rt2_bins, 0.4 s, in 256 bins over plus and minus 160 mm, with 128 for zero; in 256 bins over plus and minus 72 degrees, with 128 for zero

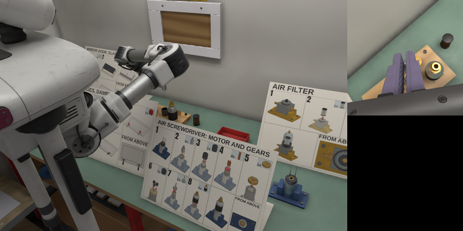R 802 194 1044, 66 -30 -69, -41 -91 0, 6. Base. Camera -69 -676 1638, 61 58 -55, 65 -76 -9

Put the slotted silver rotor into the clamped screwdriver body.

0 118 52 130 128 128 112 255 128 128 128
